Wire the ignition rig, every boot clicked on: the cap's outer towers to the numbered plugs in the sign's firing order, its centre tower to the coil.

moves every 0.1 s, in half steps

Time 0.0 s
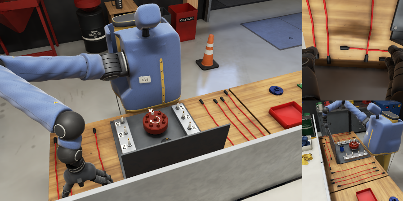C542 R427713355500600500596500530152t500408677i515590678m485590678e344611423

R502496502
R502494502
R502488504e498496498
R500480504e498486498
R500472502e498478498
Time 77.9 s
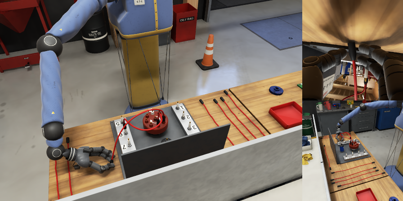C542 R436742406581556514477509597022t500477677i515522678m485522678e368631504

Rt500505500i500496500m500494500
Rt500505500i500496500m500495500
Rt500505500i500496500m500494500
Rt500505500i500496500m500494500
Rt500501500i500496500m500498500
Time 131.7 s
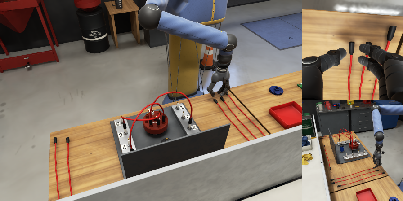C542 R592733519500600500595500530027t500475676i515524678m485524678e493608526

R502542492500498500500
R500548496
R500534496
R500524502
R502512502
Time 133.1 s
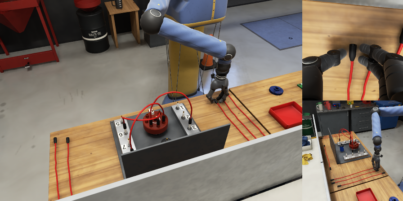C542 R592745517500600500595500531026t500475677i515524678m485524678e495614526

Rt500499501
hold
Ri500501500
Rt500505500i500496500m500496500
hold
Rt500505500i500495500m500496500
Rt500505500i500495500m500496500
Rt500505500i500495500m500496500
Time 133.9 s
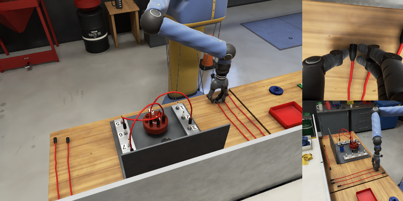C542 R592745517500600500595500531015t500481677i515518678m485519678e495614526

Rt500505500i500495500m500496500
Rt500502500i500499500m500496500
Rt500500499m500496501
Rt500504499i500497499m500499500
Rt500511496i500492497m500495497
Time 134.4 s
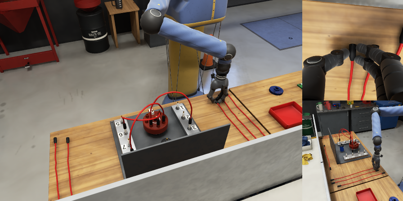C542 R592745517500600500595500531011t500482677i515516678m485516678e495614526

Rt500517493i500487495m500491495
Rt500518492i500486495m500488495
hold
Ri500486495
R500498506
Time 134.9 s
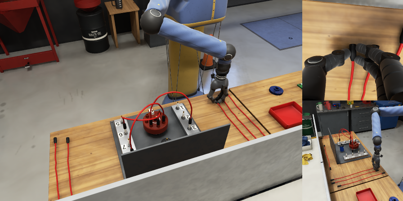C542 R592745517500600500595500531009t500484676i515515678m485515677e495614526

R498498512
R495498524
R489498540
R484498557e482500505
R478498571
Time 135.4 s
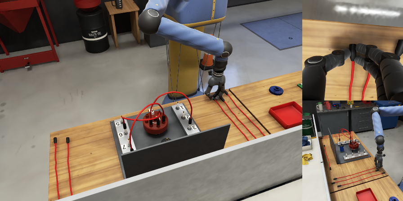C542 R589745526500600500595500531009t500484676i515515678m485515677e492615527

R477498581500502500500
R477498581
R478498575
R480498563
R487498544e490504504
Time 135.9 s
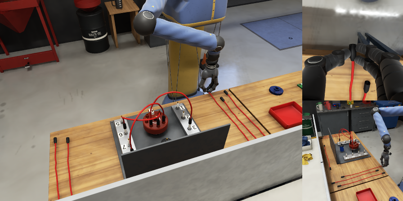C542 R584745544500600499595500530009t500484676i515515678m485515677e486617529

R493498528e496500502
R499498516e498502502
Re498502502
hold
hold
R500496502
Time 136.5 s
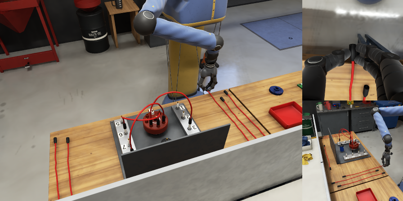C542 R583745548500600500595500530009t500484676i515515678m485515677e486617529

Rt500508497i500493498m500494498
Rt500499500i500499500m500499500
R502502500508502504500t500498500i500501500m500501500
R504510498520502507500t500498500i500503500m500503500
R506512498528500509500t500497500i500504500m500504500
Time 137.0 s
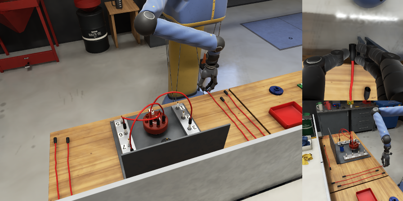C542 R583746548498600507595500530012t500482676i515517678m485517678e488618528

R504510498526500509500t500493500i500508500m500508500
R502506500518500505500t500493500
hold
R500498504502500502500
Rt500499500
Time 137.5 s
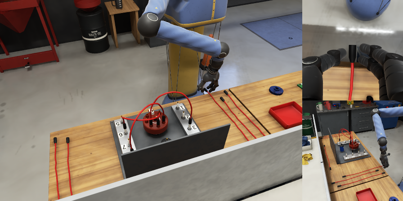C542 R583748548493598521595500530027t500474677i515524678m485524678e491619528

R502498502500500500500
R502498500502496500500t500505500i500494500m500496500
R504496500504492500500
R504496500504492500500t500505500i500494500m500496500
Rt500505500i500494500m500496500
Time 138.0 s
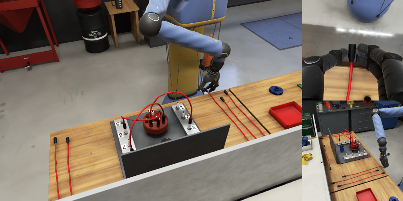C542 R583748547492597523594499534019t500479677i515519678m485521678e493619527

Rt500505500i500494500m500496500
Rt500505500i500494500m500496500
Rt500499500i500499499m500496500
Rm500496500
Rm500495500
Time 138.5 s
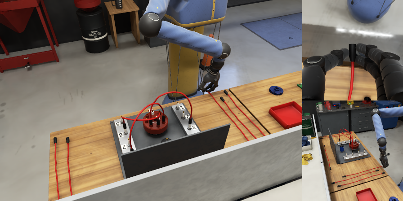C542 R583748547492597523594499534013t500480677i515516678m485516678e493619527

Rm500495500
R500494504t500509497i500494498m500496498e504490498
R500490504t500520492i500486495m500489495e506478496
R492482504t500523490i500484494m500487493e500464496
R480470505500498502500t500523489i500483493m500482492e490458498
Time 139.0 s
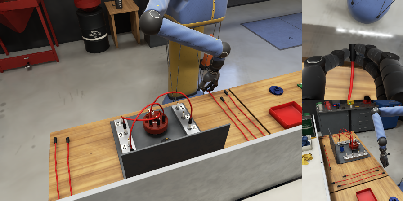C542 R582746548492597523594499534007t500484676i515513677m485514678e493614526

R458458507502498502500t500523488i500481492m500480491e464464507
R434450508504496502500t500524488m500479490e438466516
R412446507506496504500m500480491e423462523
R394446508508494504500t500526487i500480491m500479490e409460531
R388444502504496502500t500529484i500477489m500476488
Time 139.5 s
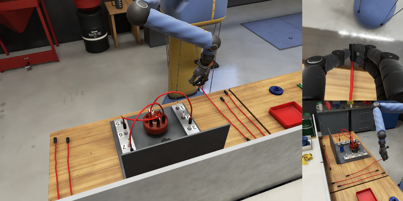C542 R566735549489596526593500537006t500485676i515513677m485514678e476603532

R388444488496500500500t500532482i500475488m500473487
R395450477488506498500t500534480i500473487m500472486
R405450465478510495500i500474487e375470578
R411450457470512493500e377472588
R416452453466514491500e375486600
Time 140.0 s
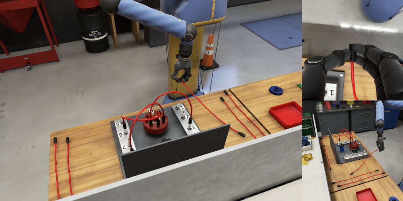C542 R534720541495599512595501532005t500485675i515512677m485514678e442594551

R420454449462516489500e380496610
R418456445458516489500e384506620
R418454443458516491500
R420456443458518493500
R420454441456518493500
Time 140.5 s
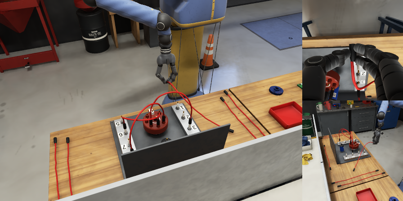C542 R511708524503597476599501517005t500485675i515512677m485514678e413596582

R424456438454516496500
R430464428454514496500
R443472418454510494500
R463484405454504494500
R479496401456498495500
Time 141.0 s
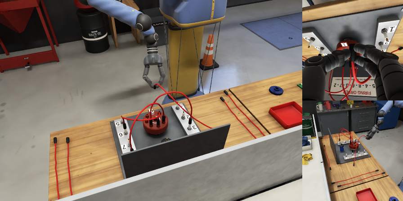C542 R494700502504579439600500506005t500485675i515512677m485514678e399603607

R495504400460494495500
R505510400462492495500
R509514402464492495500
R509518404464494495500
R507520414464498497500e528510439
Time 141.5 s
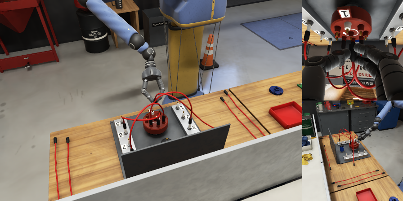C542 R494703477509559420599500511005t500485675i515512677m485514678e400606603

R506522432468502497500
R504516450474504497500
R503514474482504499500
R504506490490504500500
Rt500532481
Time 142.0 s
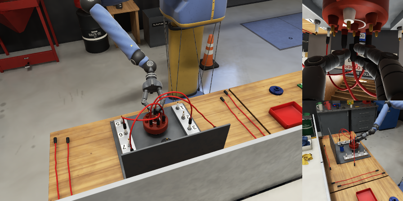C542 R493707462507540409600500508005t500485675i515512677m485514678e407609591

Rt500528485i500479490m500477489
R504498502t500524488i500482492m500480491
R504498502498500498500
hold
hold
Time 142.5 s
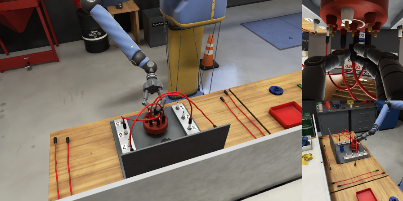C542 R494708462507539408600500508006t500485676i515512677m485514678e407609590

hold
hold
hold
R500500502506502498500
R500504502512504494500
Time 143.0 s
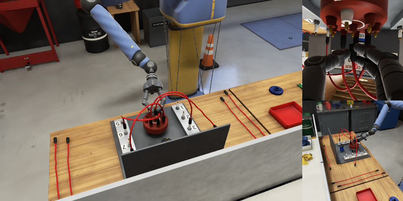C542 R494708462507539408600500507006t500485676i515512677m485514678e407609590

R500510502514504492500t500526486i500481491m500478490
R498516504514504492500t500529484i500478489m500476488
R498518504t500532482i500476488m500473487
R500518502502502498500t500534480i500474487m500472486
R500518502t500529484i500478489m500475488
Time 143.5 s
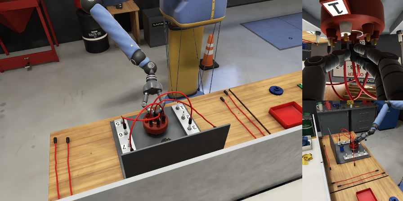C542 R493713462506547412600493504005t500485675i515512677m485514678e408609590

R502518502502500500500t500525487i500481491m500479490
R500520502t500529485i500478490m500476489
R500520502t500532482i500476488m500473487
R500514502t500533480i500474487m500472486
hold
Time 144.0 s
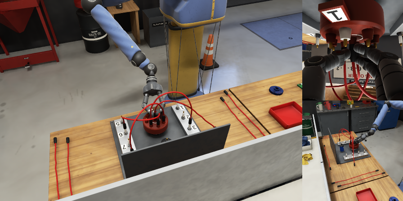C542 R493715462507547412600492503005t500485675i515511677m485514678e409609589

hold
R500502502
R500492502
R500492502
hold
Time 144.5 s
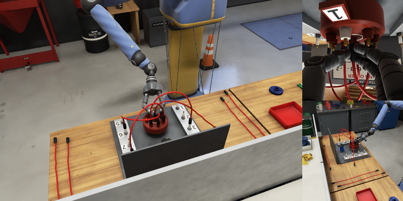C542 R493715462507548413600493504005t500485675i515512677m485514678e408609589

hold
R502492502498500500500t500529483i500478489m500475488
Rt500514493i500492496m500489495
Rt500495500i500508500m500505499
Rt500488501i500514501m500511500
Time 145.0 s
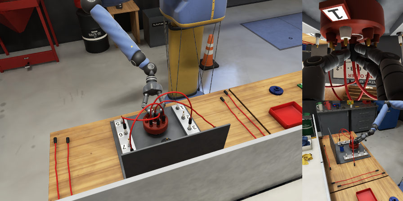C542 R493714462507548412600493504011t500483675i515515676m485517677e408609590

Rt500487502i500515502m500512501
Ri500510502m500509501
Rt500497501i500503501m500503501
hold
Rt500501500m500499500
R502494506i500499500
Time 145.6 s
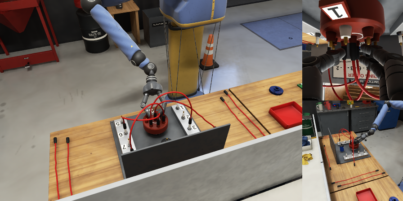C542 R493714462507548412600493504031t500472677i515526678m485526679e408609590

R500488508
R500482512
R501474522
R499464534
R496456552
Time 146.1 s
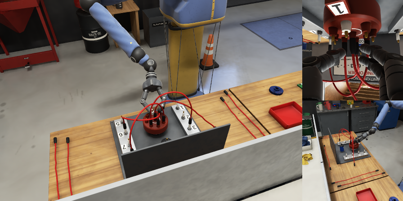C542 R493709466507548412600493504031t500473677i515526678m485526678e405608595

R496452568
R501452580
R511456584502502498500
R528466569504506498500
R552478546506512498500
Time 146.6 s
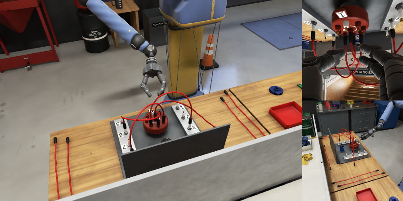C542 R495698486505549413600492501031t500473677i515526678m485526678e398606610

R565492522508514498500
R564500502508514498500
R556504492506514500500
R552504490506514500500
R552504490508514498500
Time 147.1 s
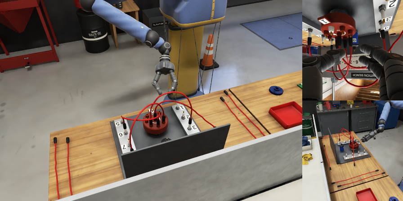C542 R510699487495554416599490488030t500473677i515526678m485526678e407607590

R552504488508514498500e571494396
R550506488506514500500e582496391
R548504486506514502500
R546506486508514500500
R546504486508514500500
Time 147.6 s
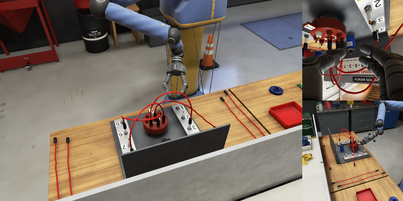C542 R523701483488559420597489477030t500473677i515526678m485526678e428607563

R546504488506514500500
R544506491506514500500
R544508491506514500500e598486425
R546508490506514500500e606446424
R544506489506516500500e610430430
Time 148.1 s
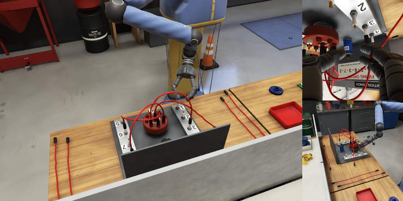C542 R534704480480563425593489466030t500473677i515526678m485526678e454603543

R544504491506516500500e606430444
R548512490508516500500e606444450
R556514486508518498500e613458454
R565516482510522496500e619466458
R571520482510524496500e617482464
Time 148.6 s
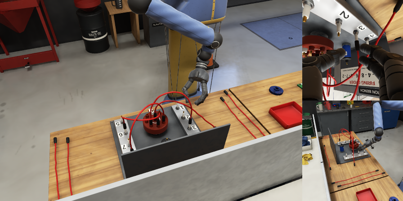C542 R546707476472567432587489453030t500473677i515526678m485526678e486588529

R585526477512528494500e625498468
R599536473514534490500e633514472
R609540468512538488500e633532478
R609542466512538488500e624542486
R593546471510532488500e614534492
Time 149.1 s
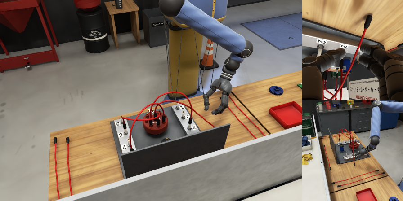C542 R574719467458578453565489425030t500473677i515526678m485526678e522592522

R571546474508526488500e602514499
R543542479504518492500e576516501
R523536483502510494500e540530501
R508524490502504496500e512528500
R498516494e504518500
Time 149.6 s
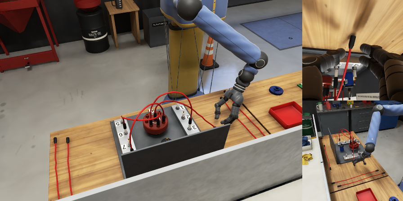C542 R585730462457582464551489415030t500473677i515526678m485526678e539597522

R496508498e500512500
hold
hold
hold
R498506502500502500500
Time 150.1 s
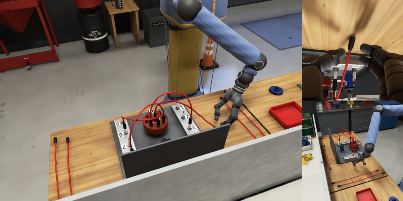C542 R585731461457583463552489415030t500473677i515526678m485526678e539598522

R496516498502504502500
R492528494504506504500
R490536492504506504500
R488536492502504504500
R490530494500502502500
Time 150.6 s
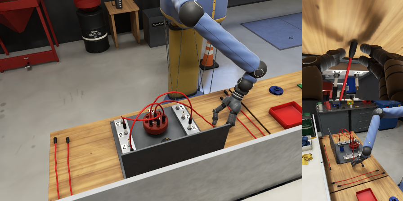C542 R582740459453582468548493412030t500473677i515526678m485526678e543605522

R494518496500502500500
R496508500
hold
R500498502
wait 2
Rt500505500i500496500m500495500
